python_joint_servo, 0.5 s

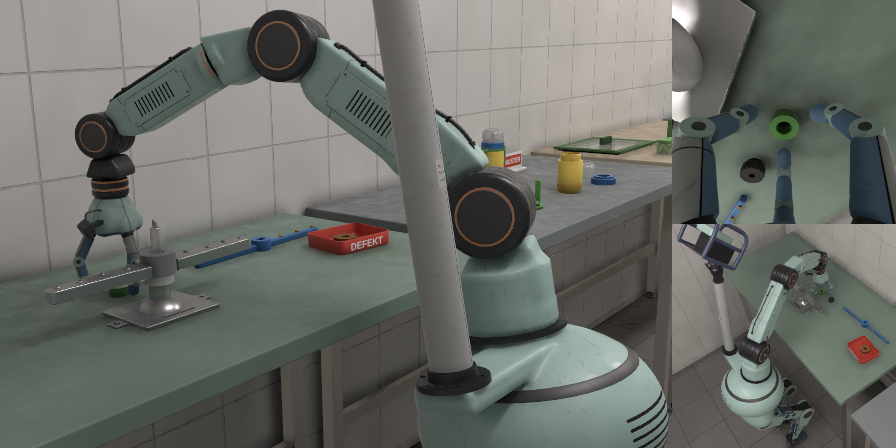R joints -24 37 72 -5 61 26, 537 239 22, 1 0 -100, 100 1 1, 64, tips 0 -41 147, 35 20 147, -35 20 146. Torso joints 190. Base. Camera -616 960 415, 65 -72 -22, -74 -67 -2
arm.servo_j([-0.414, 0.643, 1.252, -0.093, 1.071, 0.445])
arm.gripper.move(0.064)
arm.move_thumb(0.000, -0.041, 0.147)
arm.move_index(0.035, 0.020, 0.147)
arm.move_middle(-0.035, 0.020, 0.146)
torso.move(0.190)
base.move(0.000, 0.000, 0.000)

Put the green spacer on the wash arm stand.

arm.servo_j([-0.413, 0.650, 1.257, -0.093, 1.058, 0.445])
arm.gripper.move(0.058)
arm.move_thumb(0.000, -0.037, 0.147)
arm.move_index(0.032, 0.019, 0.146)
arm.move_middle(-0.032, 0.018, 0.146)
